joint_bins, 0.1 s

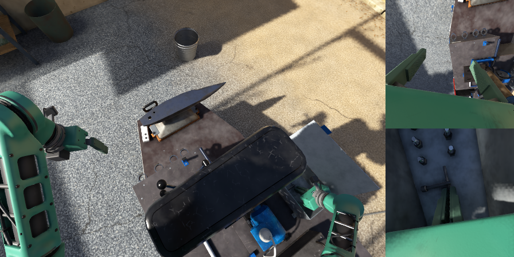R joints 36 19 13 28 47 -70 101, 450 -447 808, 28 30 -91, 74 -68 0, 4. L joints 23 -57 85 88 114 156 -66, 306 364 1201, 1 -1 -100, 41 -91 1, 104. Torso joints 541. Base. Camera 255 15 1739, 36 10 -93, 26 -96 0

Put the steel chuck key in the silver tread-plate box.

128 127 129 129 128 127 129 94 128 128 128 128 128 128 128 255 128 128 128 128
